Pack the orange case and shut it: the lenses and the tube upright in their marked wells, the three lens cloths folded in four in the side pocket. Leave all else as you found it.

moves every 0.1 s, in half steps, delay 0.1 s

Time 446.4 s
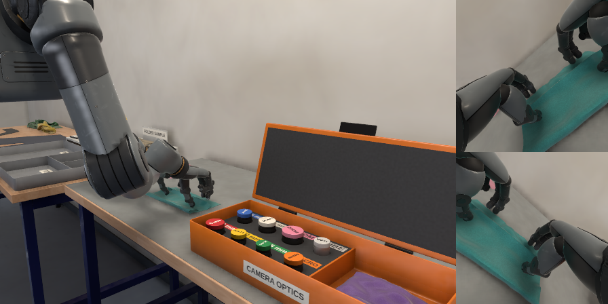C512 R482593511516597517565476572039t517519623i526575625m506575625r487540567e457538396 L457594539520597514421524443039t517480623i526425624m506425624r487460566e370497557

R492500491t500499500 L490502492e503498501
R488500489 L489502490
R486500490 L488500489t501503501
R486500490t499498500 L485500488t501504501
R488500489 L485502488
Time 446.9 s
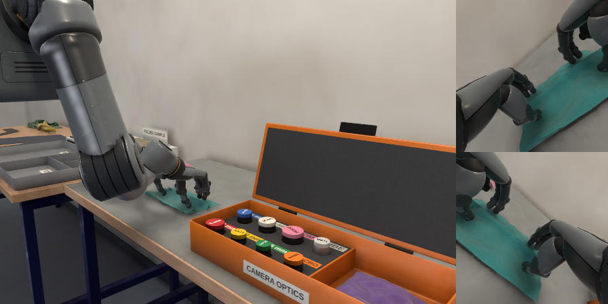C512 R479593508516597518565476572039t517519623i526575625m506575625r487540567e455538393 L454594536520597514421524443039t517480624i526425624m506425624r487460566e369497558

R488500489e500496488 L488502489
R491500489 L491502489t500504500
R494502494 L493502493t499505500
R495502496 L494502494
hold
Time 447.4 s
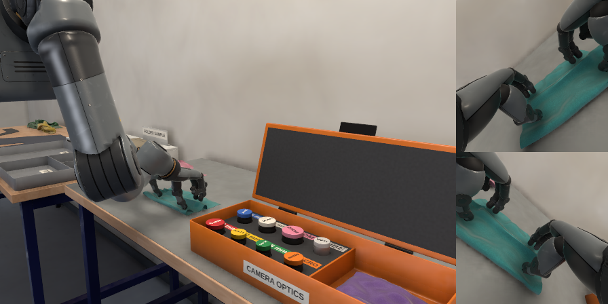C512 R477593506516597518565476572040t516519623i526575625m506575625r487540567e455538391 L452594534520597514421524443040t517481624i526425624m506425624r487460566e368497557

Rt501499501
Lt499504500
hold
Rt501498500
R496502498 L499502498
R494502494t501497500 L495502496
R491500494 L494502494t500503501
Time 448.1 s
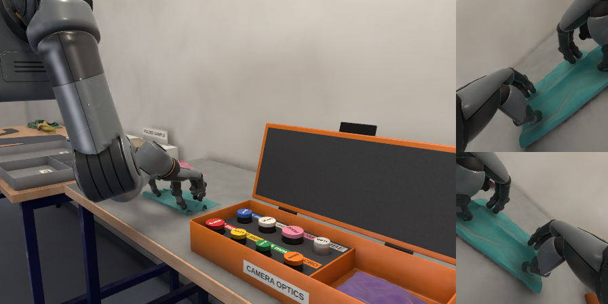C512 R476593506516597517565476572039t517520624i526575625m506575625r487540567e454538391 L451594534520597514421524443041t516482623i526425624m506425624r487460566e368497557

R490500492 L494502494
R490502492t500497500 L494502494
R493502493 L494502494
Rt499497500
hold
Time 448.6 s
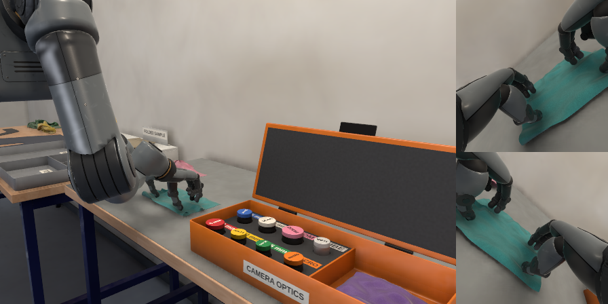C512 R474593504516597518565476572040t518519623i526575625m506575625r487540567e453538389 L450594533520597514421524443040t516481624i526425624m506425624r487460566e367497557

hold
hold
R500494500 L500498500
R500486500 L500490500
R500478500t500500501 L500480500
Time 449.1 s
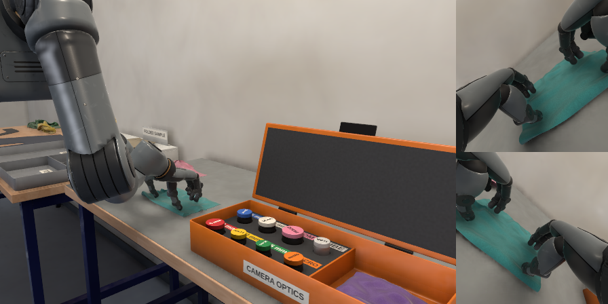C512 R474592504516597517565476572042t517517624i526575625m506575625r487540567e453538389 L450593533519597514421524443043t517484624i526425624m506425624r487460566e367497558

R503472501t500502500 L501472502t500499499e501480509
R512472507 L508472509t500498499
R524476515 L516476518t500497499
R534484523 L524486527
R538494526e524496523 L528496529t500499500
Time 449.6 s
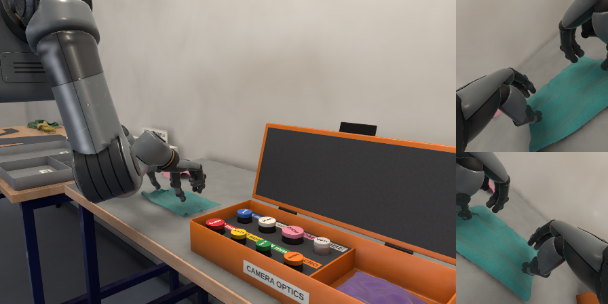C512 R478586506516597517565476572040t517519624i526575625m506575625r487540567e456538391 L453587536520597514421524443041t517482623i526425624m506425624r487460566e367492559

R534500523e521494522 L527500528
R528500518e516496518 L523500521
R520498513 L517500515
R515500509 L510500512
hold
